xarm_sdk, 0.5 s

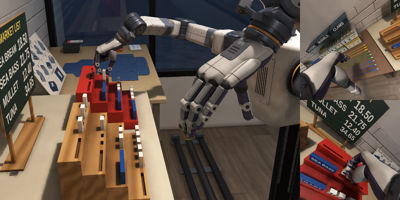R 546 -416 190, 12 -3 -99, 97 -22 13, 7, tips 15 36 124, 24 59 125, 7 57 126, -10 42 56, -22 41 51. L 511 432 365, 0 0 -100, -100 0 0, 96, tips 15 12 123, 21 -106 124, 4 -106 125, -13 -107 122, -28 -104 102. Camera 778 891 620, -28 -88 -39, -95 31 -1
right.set_servo_cartesian([545.7, -415.7, 189.7, 172.8, 0.1, 77.3])
right.set_gripper_position(64)
right.move_thumb(15.2, 35.8, 124.5)
right.move_index(23.7, 58.7, 124.9)
right.move_middle(6.8, 57.3, 125.7)
right.move_ring(-10.1, 42.1, 56.1)
right.move_little(-21.8, 41.5, 51.5)
left.set_servo_cartesian([510.7, 431.9, 365.4, -180.0, -0.1, -90.0])
left.set_gripper_position(850)
left.move_thumb(15.1, 12.0, 123.1)
left.move_index(21.1, -105.6, 124.2)
left.move_middle(4.0, -106.2, 125.3)
left.move_ring(-12.5, -106.9, 121.5)
left.move_little(-28.1, -104.4, 102.2)

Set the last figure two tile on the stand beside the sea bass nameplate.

right.set_servo_cartesian([545.9, -417.2, 164.1, 172.7, 0.2, 77.2])
right.set_gripper_position(0)
right.move_thumb(15.5, 50.8, 119.5)
right.move_index(22.5, 52.3, 122.6)
right.move_middle(5.9, 48.3, 121.7)
right.move_ring(-10.5, 41.7, 56.5)
right.move_little(-21.1, 40.6, 52.1)
left.set_servo_cartesian([511.2, 432.5, 364.9, -180.0, -0.1, -89.9])
